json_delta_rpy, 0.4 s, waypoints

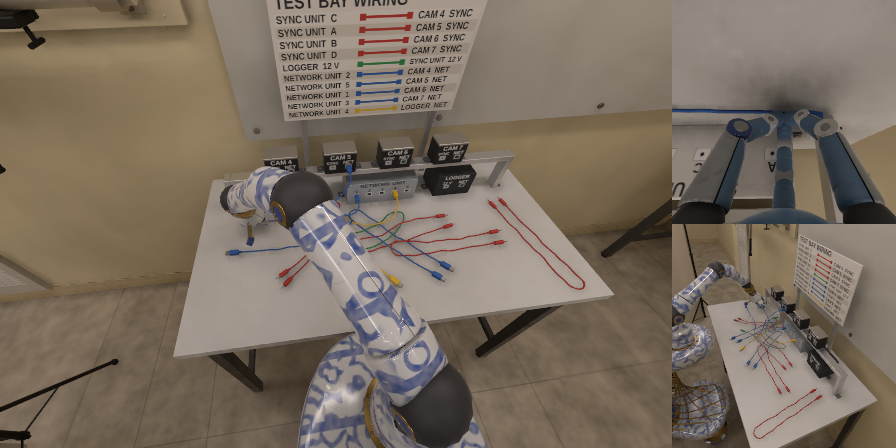R 660 322 821, 50 1 -87, 44 86 26, 0, tips 0 -8 147, 7 3 147, -6 4 148. Base. Head -8 50. Camera 16 140 1524, 64 -9 -77, -14 -99 0

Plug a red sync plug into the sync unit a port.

{"arm": {"position": {"x": -21.9, "y": 1.3, "z": -5.7}, "rotation": {"roll": -0.5, "pitch": 0.5, "yaw": 1.2}, "grip": 0.08, "thumb": {"thumb_x": 0.0, "thumb_y": 16.4, "thumb_z": -10.1}, "index": {"index_x": -19.7, "index_y": -11.0, "index_z": -14.5}, "middle": {"middle_x": 22.0, "middle_y": -12.3, "middle_z": -16.0}}}
